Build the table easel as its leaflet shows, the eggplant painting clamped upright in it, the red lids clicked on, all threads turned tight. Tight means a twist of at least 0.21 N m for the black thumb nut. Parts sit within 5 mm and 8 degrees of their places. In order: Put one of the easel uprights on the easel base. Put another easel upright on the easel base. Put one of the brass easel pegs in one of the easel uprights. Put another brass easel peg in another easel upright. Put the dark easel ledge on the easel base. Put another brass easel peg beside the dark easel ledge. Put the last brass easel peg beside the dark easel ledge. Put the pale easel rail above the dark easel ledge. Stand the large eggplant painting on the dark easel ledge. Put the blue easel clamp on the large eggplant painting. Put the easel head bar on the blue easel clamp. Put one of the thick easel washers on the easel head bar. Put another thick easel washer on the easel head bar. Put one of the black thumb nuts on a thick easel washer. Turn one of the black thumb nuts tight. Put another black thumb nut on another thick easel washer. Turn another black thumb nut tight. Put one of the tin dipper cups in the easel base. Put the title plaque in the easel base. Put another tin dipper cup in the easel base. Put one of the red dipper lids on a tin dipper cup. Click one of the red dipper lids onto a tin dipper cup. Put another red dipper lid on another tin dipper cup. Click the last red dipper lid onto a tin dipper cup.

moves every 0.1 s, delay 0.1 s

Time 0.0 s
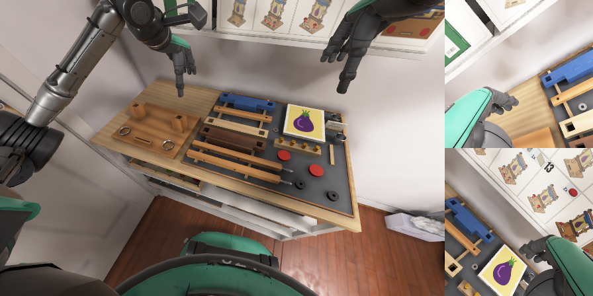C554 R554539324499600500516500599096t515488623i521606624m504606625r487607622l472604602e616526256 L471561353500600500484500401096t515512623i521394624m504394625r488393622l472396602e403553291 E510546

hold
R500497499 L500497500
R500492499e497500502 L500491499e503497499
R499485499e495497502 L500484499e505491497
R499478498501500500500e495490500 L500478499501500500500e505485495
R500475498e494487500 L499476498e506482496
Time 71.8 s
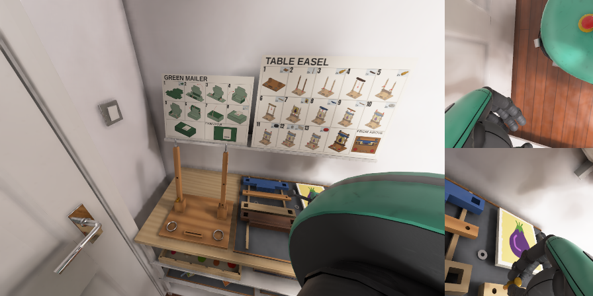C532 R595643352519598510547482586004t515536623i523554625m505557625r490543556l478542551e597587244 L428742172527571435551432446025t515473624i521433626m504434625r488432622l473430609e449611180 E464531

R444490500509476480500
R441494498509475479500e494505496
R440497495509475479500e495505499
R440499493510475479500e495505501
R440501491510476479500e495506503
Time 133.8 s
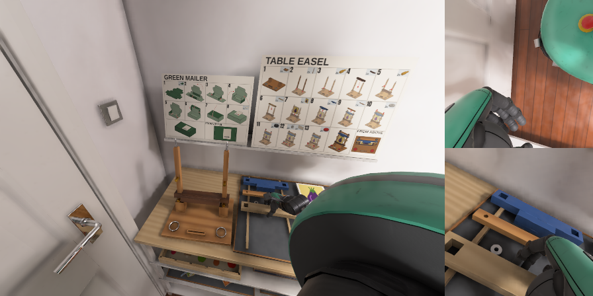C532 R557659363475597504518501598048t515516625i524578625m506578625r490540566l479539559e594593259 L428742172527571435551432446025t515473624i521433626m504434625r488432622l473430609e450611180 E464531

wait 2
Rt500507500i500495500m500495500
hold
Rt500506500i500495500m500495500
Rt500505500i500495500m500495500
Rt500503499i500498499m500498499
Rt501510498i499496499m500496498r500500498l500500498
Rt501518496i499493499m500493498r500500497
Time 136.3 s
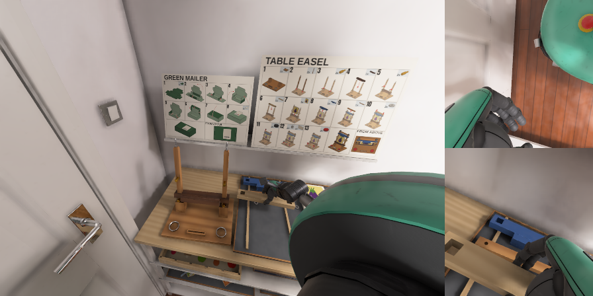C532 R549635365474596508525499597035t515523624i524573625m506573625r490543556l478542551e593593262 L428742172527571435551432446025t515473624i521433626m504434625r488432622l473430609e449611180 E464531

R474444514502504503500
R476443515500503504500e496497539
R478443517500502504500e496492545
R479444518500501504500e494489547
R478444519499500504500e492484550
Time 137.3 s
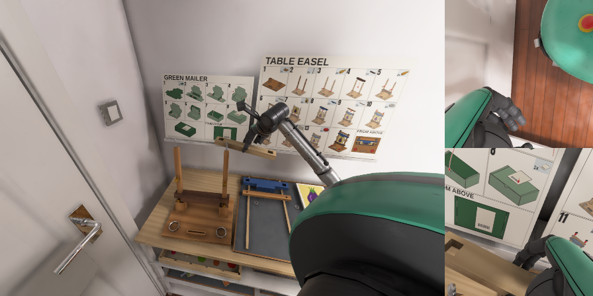C532 R520576383463593505526505596035t515523624i524573625m506573625r490543555l478542551e583575311 L428742172527571435551432446025t515473624i521433626m504434625r488432622l473430609e449611180 E464531

R452466507495493500500
R445475502495493498500
R443485496495493497500
R445495492495494496500
R453502491496495496500
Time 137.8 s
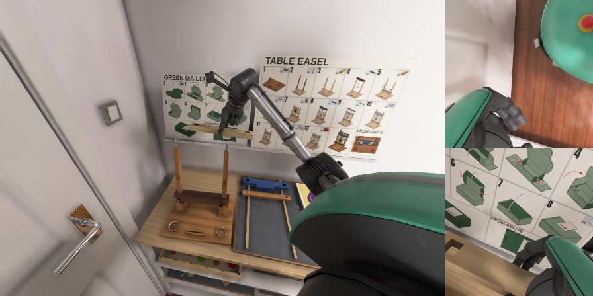C532 R493563384467594490515516598035t515523624i524573625m506573625r490543555l478542551e559566327 L428742172527571435551432446025t515473624i521433626m504434625r488432622l473430609e449611180 E464531

R465506492498497497500
R479507493499498498500
R490506496499499499500
R497503498
hold
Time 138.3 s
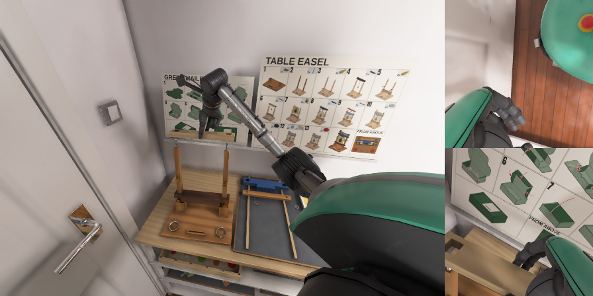C532 R480566380473595485511519598035t515523624i524573625m506573625r490543555l478542551e550566328 L428742172527571435551432446025t515473624i521433626m504434625r488432622l473430609e449611180 E464531

hold
hold
R499501499500499501500
R499504497
R499508496500499501500
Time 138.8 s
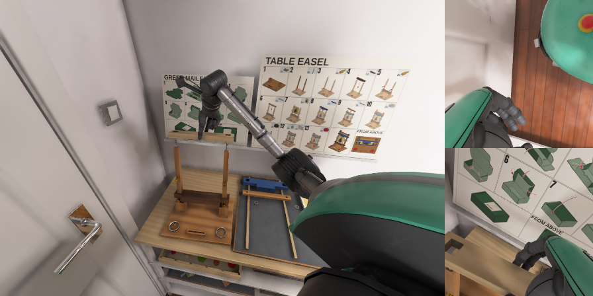C532 R479567379472595484510519598035t515523624i524573625m506573625r490543555l478542551e551567328 L428742172527571435551432446025t515473624i521433626m504434625r488432622l473430609e449611180 E464531

R499512496500499500500
R499515496500499500500
R499517496
R499515496
R499513497
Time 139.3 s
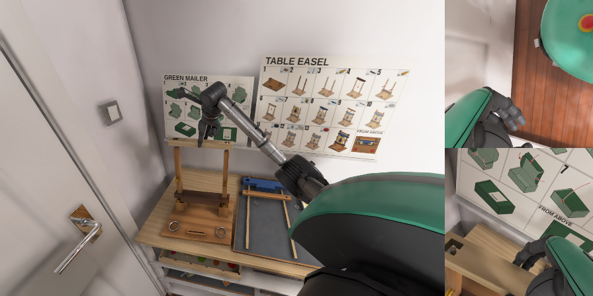C532 R479575377472595484509519598035t515523624i524573625m506573625r490543555l478542551e553571325 L428742172527571435551432446025t515473624i521433626m504434625r488432622l473430609e449611180 E464531

R500513497
R500515497
R499521496
R499528494
R499534493
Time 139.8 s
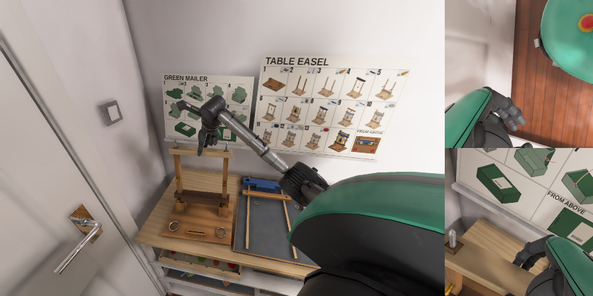C532 R478586375472595484509519598035t515523624i524573625m506573625r490543555l478542551e556576322 L428742172527571435551432446025t515473624i521433626m504434625r488432622l473430609e449611180 E464531

R499538493
R499539492
R499537492t500518496
R499531493
R500524495
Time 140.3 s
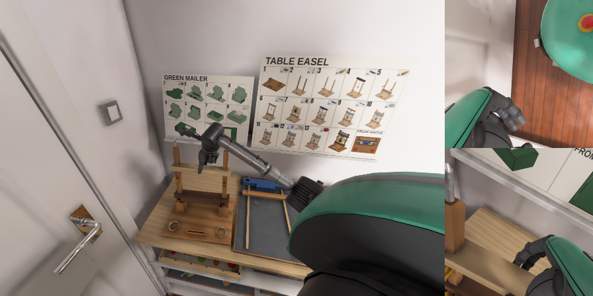C532 R478606371472595484509519598035t515523624i524573625m506573625r490543555l478542551e561584316 L428742172527571435551432446025t515473624i521433626m504434625r488432622l473430609e449611180 E464531

R500514497
R500507499
hold
hold
hold
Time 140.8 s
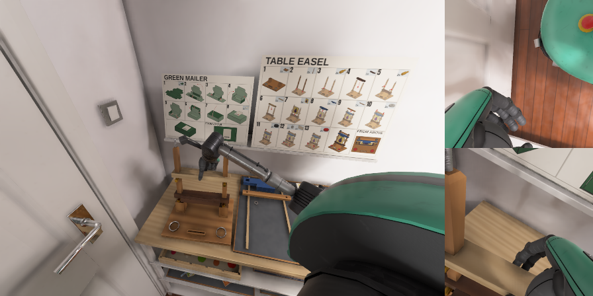C532 R478611371472595484509519598035t515523624i524572625m506573625r490543555l478542551e562585315 L428742172527571435551432446025t515473624i521433626m504434625r488432622l473430609e449611180 E464531

hold
hold
hold
R499498499
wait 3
R500500500t500510498i500495499m500496499
Rt500499500i500499500m500499500
Ri500501500m500501500
Rt500499500i500502500m500502500
Rt500499500i500502500m500502500
Rt500498500i500503500m500503500
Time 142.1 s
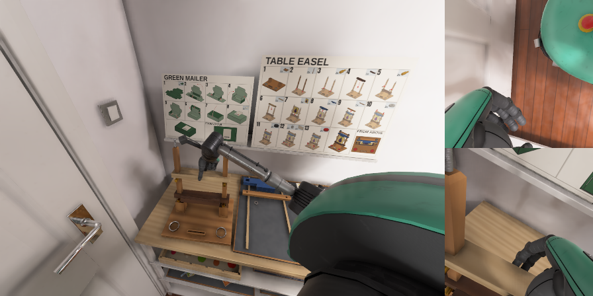C532 R478611371472595484509519598040t515521624i524575625m506575625r490543555l478542551e562585315 L428742172527571435551432446025t515473624i521433626m504434625r488432622l473430609e449611180 E464531

Rt500494500i500505500m500505500r500498504l500498502
Ri500505500r500499503l501498503
Ri500502500m500501500r500498507l501498506
Ri500499500r500499504
hold
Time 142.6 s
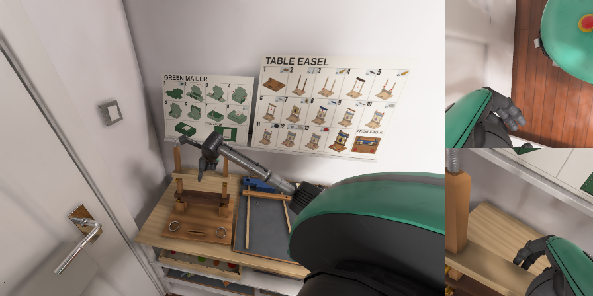C532 R478611371472595484509519598050t515515624i524580625m506579625r490541561l479539556e562585315 L428742172527571435551432446025t515473624i521433626m504434625r488432622l473430609e449611180 E464531

Rr500500502l500500502
Rl500500502
Rr500500502
Rr500500502
R501498500t500495500i500505500m500506500
R501496500t500489500i500511500m500511500
R502491500t500484500i500516500m500516500
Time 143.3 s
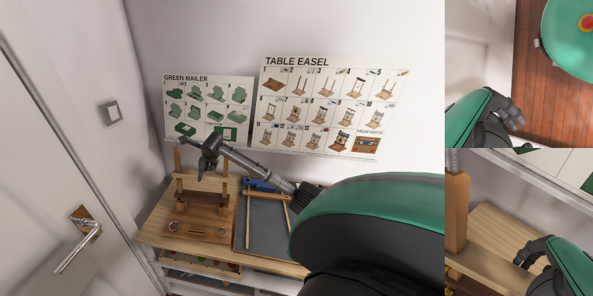C532 R478610371472595484509519598055t515512625i524581625m506582625r490541565l479539559e562585315 L428742172527571435551432446025t515473624i521433626m504434625r488432622l473430609e449611180 E464531

R503487498t500484500i500515500m500515500
R503484492e505494503
R502482484
R503480475i500501500
R505480467
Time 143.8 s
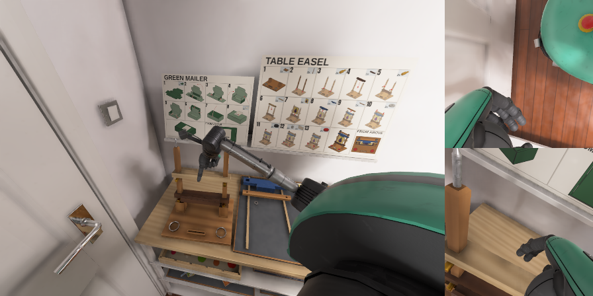C532 R479602366472595484509519598090t515494625i524599626m506599625r490541565l479539559e564583315 L428742172527571435551432446025t515473624i521433626m504434625r488432622l473430609e449611180 E464531

R512479464
R521477466499500500500
R533476472e532486494
R545477480498500500500e552466493
R551483488e559460485
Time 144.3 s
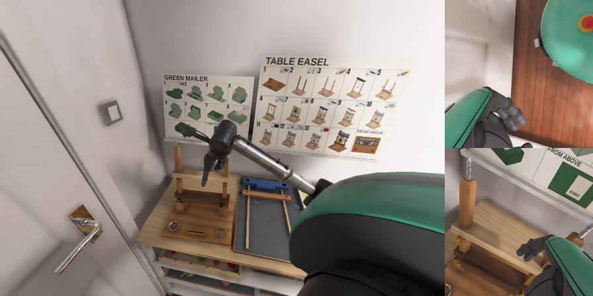C532 R491590349471595484510519598090t515494625i524599626m506599625r490541565l479539559e581576312 L428742172527571435551432446025t515473624i521433626m504434625r488432622l473430609e450611180 E464531

R550489494498499499500e548475475
R548494497e532500466
R552500502499500498500e522519458
R559506506e516527452
R563511509500500498500e510526451
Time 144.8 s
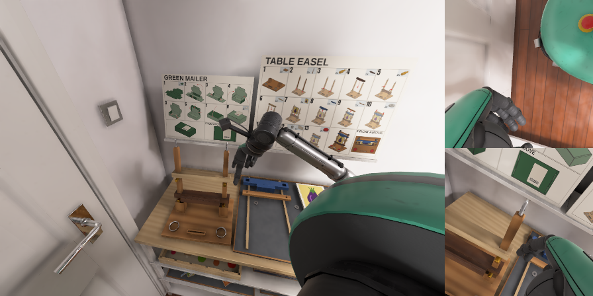C532 R519587347473595483510521597090t515494625i524599626m506599625r490541565l479539559e598577293 L428742172527571435551432446025t515473624i521433626m504434625r488432622l473430609e449611180 E464531

R563515511500501497500
R562517512500501497500
R560519513500501497500
R559522513500501497500
R558523514501501497500
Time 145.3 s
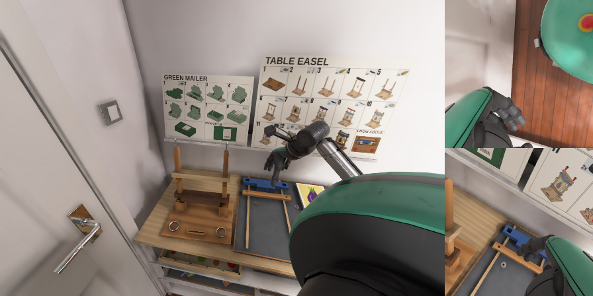C532 R551595353475595483511520597090t515494625i524599626m506599625r490541565l479539559e599586272 L428742172527571435551432446025t515473624i521433626m504434625r488432622l473430609e450611180 E464531

R558524514501502496500e503501479
R557526513501502496500
R556527513502501497500
R555528514502501497500
R555529513502502496500
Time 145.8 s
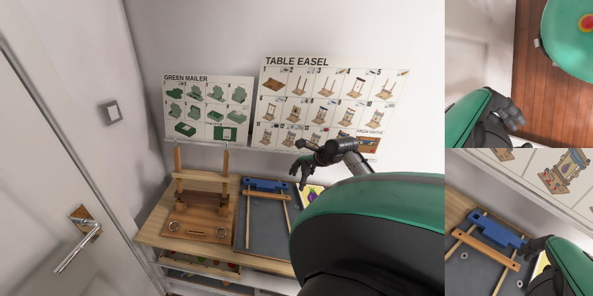C532 R582609361480597486514517597090t515494625i524599626m506599625r490541565l479539559e599586265 L428742172527571435551432446025t515473624i521433626m504434625r488432622l473430609e449611180 E464531

R554530512502502495500
R554531512503502495500
R554532512503502495500
R553533510503503495500
R552533510504503495500
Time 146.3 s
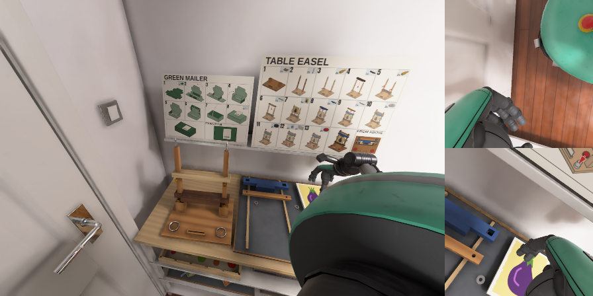C532 R612625367487599490519512597090t515494625i524599626m506599625r490541565l479539559e600586267 L428742172527571435551432446025t515473624i521433626m504434625r488432622l473430609e449611180 E464531

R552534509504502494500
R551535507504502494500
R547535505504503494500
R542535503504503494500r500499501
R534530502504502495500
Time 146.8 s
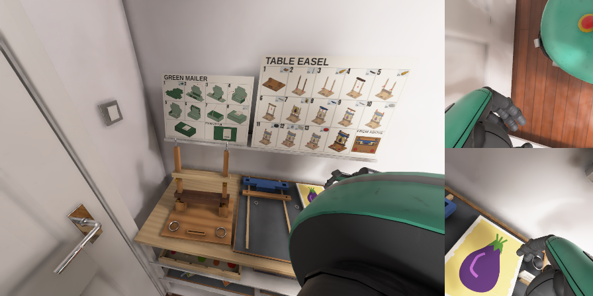C532 R638644371495600497524504597090t515494625i524599626m506599625r490541565l479539559e598585276 L428742172527571435551432446025t515473624i521433626m504434625r488432622l473430609e449611180 E464531

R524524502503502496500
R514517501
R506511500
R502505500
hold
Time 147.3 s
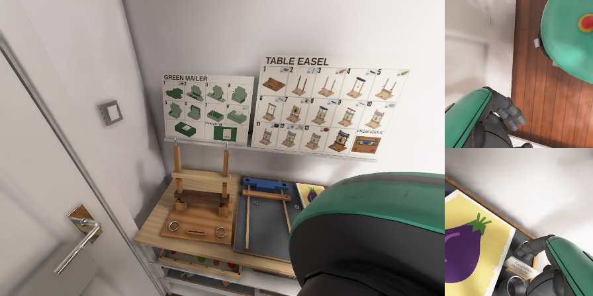C532 R648654372499600500526500597090t515494625i524599626m506599625r490540566l479539559e597584282 L428742172527571435551432446025t515473624i521433626m504434625r488432622l473430609e449611180 E464531

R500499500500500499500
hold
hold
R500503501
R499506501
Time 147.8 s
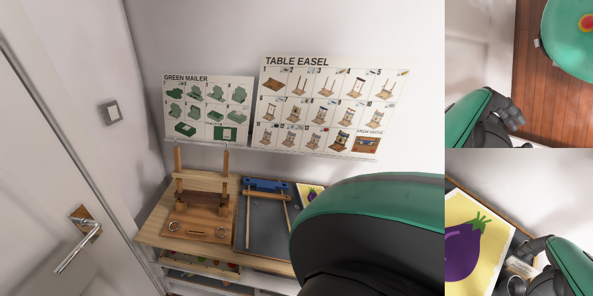C532 R648654372500600500526500597090t515494625i524599626m506599625r490540566l479539559e597585283 L428742172527571435551432446025t515473624i521433626m504434625r488432622l473430609e449611180 E464531

R498509502
R498511502
R495509503
R492506502
R489503501500501500500
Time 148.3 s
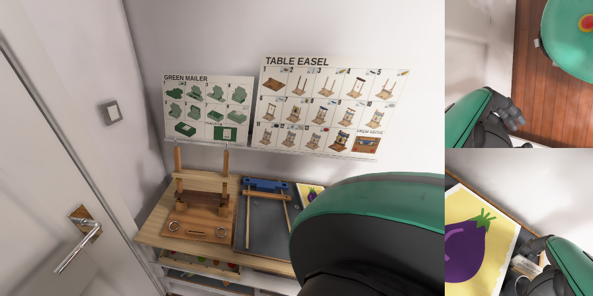C532 R646659373500600500526500596090t515494625i524599626m506599625r490540566l479539559e595586285 L428742172527571435551432446025t515473624i521433626m504434625r488432622l473430609e449611180 E464531

R486501501500502500500
R485500501501502501500
R484499501501502501500
R484499502500502500500
R484500502
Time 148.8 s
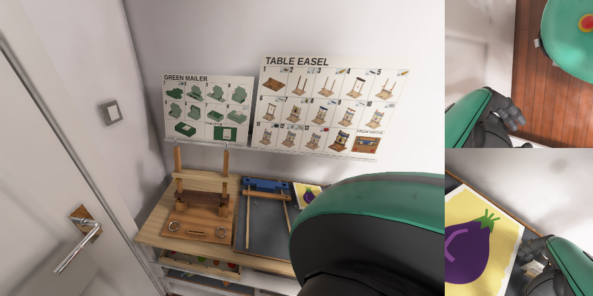C532 R639659374500600501530499596090t514494625i524599626m506599625r490540566l479539559e593589279 L428742172527571435551432446025t515473624i521433626m504434625r488432622l473430609e449611180 E464531

R485500501500502500500
R485500501e499504492
R485499501500502500500e499503493
R486500501
R489500501500501500500
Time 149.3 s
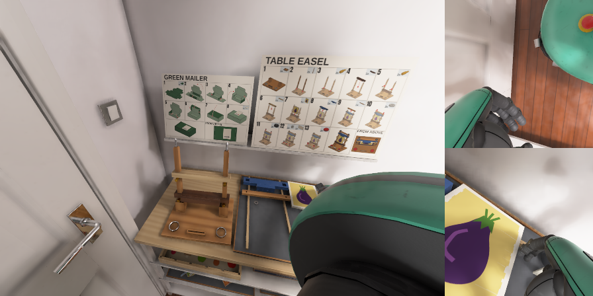C532 R630659374500600500533500594090t514494625i524599626m506599625r490540566l479539559e592592275 L428742172527571435551432446025t515473624i521433626m504434625r488432622l473430609e449611180 E464531

R493500501
hold
hold
hold
R501498500t501505500i500495500m500495500
R503496499t501510500i500489500m500489500
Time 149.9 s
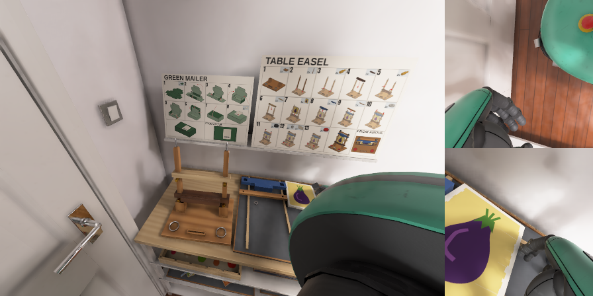C532 R628660375500600500533500594090t514494625i524599626m506599625r490540566l479539559e592593275 L428742172527571435551432446025t515473624i521433626m504434625r488432622l473430609e449611180 E464531

R505492499t500511500i500489500m500488500
R505489498500501501500t500510500i500489500m500488500
R505487499500504502500t500510500i500489500m500488500
R503487500499507503500t500510500i500489500m500488500
R502489502499513506500t500509500i500489500m500489500
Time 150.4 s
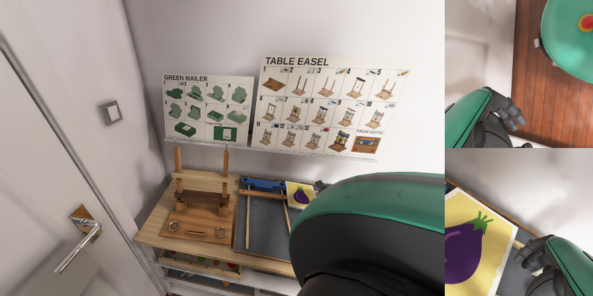C532 R630654374498600500537501593055t515510625i523581626m506580626r490540566l479539559e593591274 L428742172527571435551432446025t515473624i521433626m504434625r488432622l473430609e449611180 E464531

R500493502499519508500t500509500i500495500m500494500
R500495502499522509500t500500499i500499500m500499500
R500495502499524510500t500506499i500495499m500495499r500500499l500500499
R499496502499524510500t500502500i500497500m500499500l500500501
R499497502499524510500t500501500i500499500
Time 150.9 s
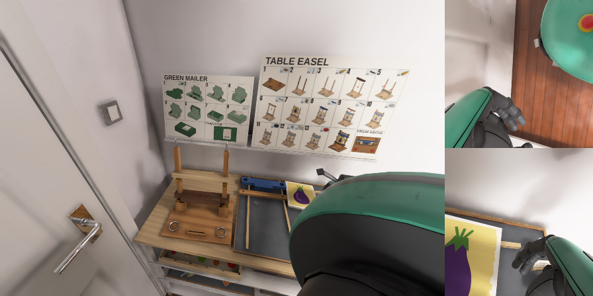C532 R630651375482598502568511573036t515520624i524571625m506570625r490540566l479539559e590593279 L428742172527571435551432446025t515473624i521433626m504434625r488432622l473430609e449611180 E464531

R499496502499524510500t500506499i500497499m500498499l500500499
R499496502499524510500t500502500i500501500m500501500l501500500
R499499502499523509500i500501500r500500501
R499501502499523509500l500500501
R499504502499524510500
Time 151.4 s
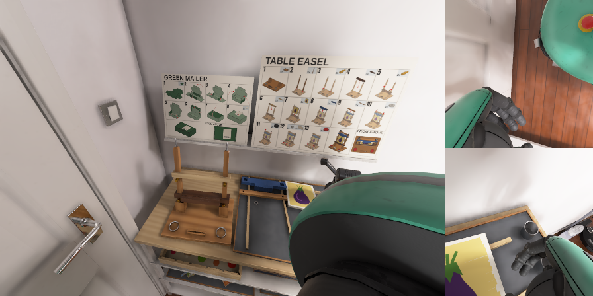C532 R629650377467593512589527537034t515523624i524571625m506571625r490540566l479539560e585594285 L428742172527571435551432446025t515473624i521433626m504434625r488432622l473430609e449611180 E464531

R499505502499524510500
R499506501499523510500
R499507501499523510500
R498507501499523510500
R498506501500521509500
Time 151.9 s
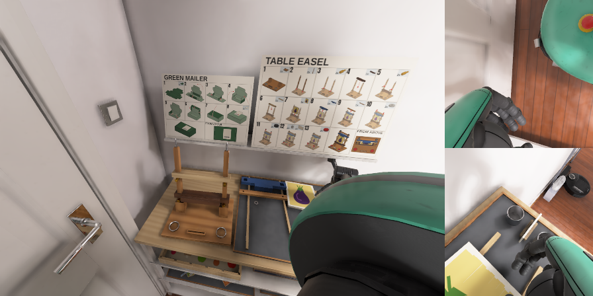C532 R628653378457586528589545495034t515522624i524571625m506571625r490540566l479539560e582593293 L428742172527571435551432446025t515473624i521433626m504434625r488432622l473430609e449611180 E464531

R499505501500516506500
R499503501499510504500
R500501500499505502500
R500500500
hold
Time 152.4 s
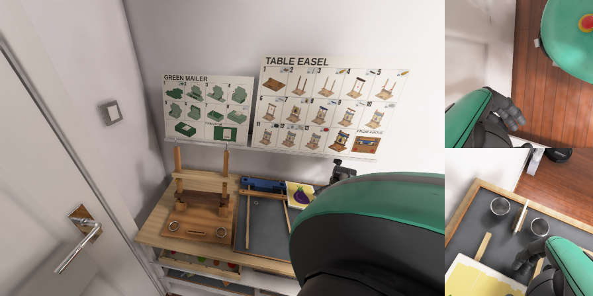C532 R627655379457583536581553476034t515522624i524571625m506571625r490540566l479539560e581592296 L428742172527571435551432446025t515473624i521433626m504434625r488432622l473430609e449611180 E464531

hold
hold
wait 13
R498504501500500501500
R496509502501499502500
R494510503501499503500
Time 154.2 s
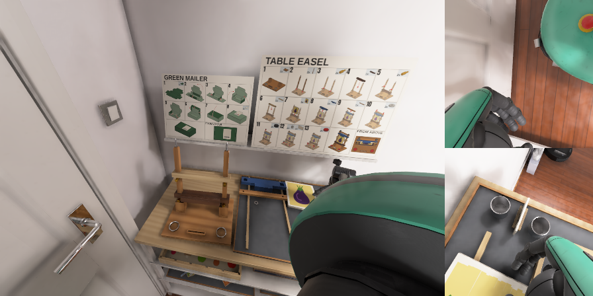C532 R626657379455582536581554477034t515522624i524571625m506571625r490540566l479539560e580591296 L428742172527571435551432446025t515473624i521433626m504434625r488432622l473430609e449611180 E464531

R493509503501500503500
R492505503501500502500
R492501502501500502500
R494496502501500502500
R496494501500500502500m500499500
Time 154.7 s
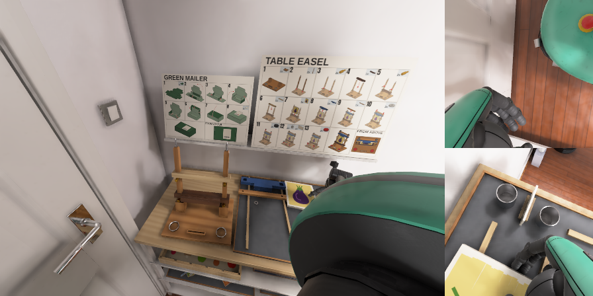C532 R622658381452579538578558478035t515522624i524572625m506572625r490540566l479539560e579592297 L428742172527571435551432446025t515473624i521433626m504434625r488432622l473430609e449611180 E464531

R497495501500500502500
R497496501501500502500
hold
Ri500499500m500498499
hold
hold
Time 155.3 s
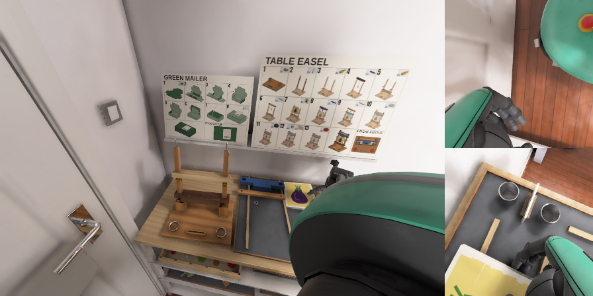C532 R621657381450578538577560479035t515522624i524572625m506572625r490540566l479539560e579592297 L428742172527571435551432446025t515473624i521433626m504434625r488432622l473430609e449611180 E464531

hold
R499502500499499499500i500498500
R498505501499499498500
R497506502499499498500
R495504502
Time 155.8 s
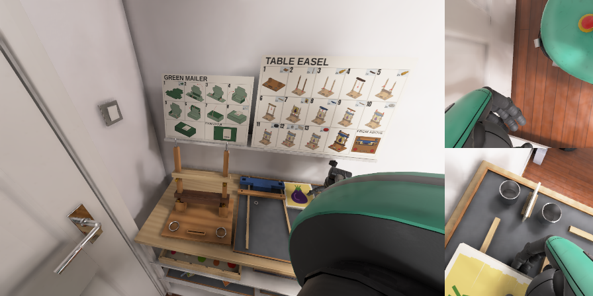C532 R620659381451579536578559479033t515522624i524570625m506571625r490540566l479539560e579592298 L428742172527571435551432446025t515473624i521433626m504434625r488432622l473430609e449611180 E464531

R494501502500500501500i500501500m500501500
R493499501501500503500
R494496501501500505500
R497494500502500507500
R499492499503500509500i500499500
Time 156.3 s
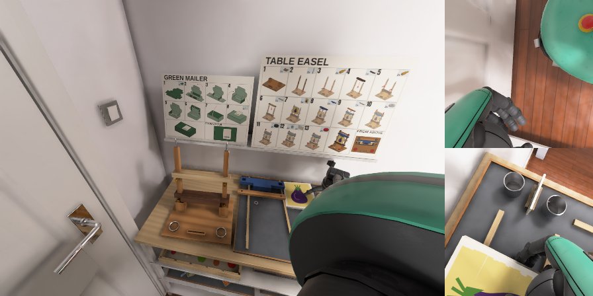C532 R617658382446575538574564480035t515522624i524572625m506572625r490540566l479539560e578592298 L428742172527571435551432446025t515473624i521433626m504434625r488432622l473430609e449611180 E464531

R500491499503500511500
R501491500503500512500
R500491500503500512500i500498500
R500492500503500511500
R499494500502500508500
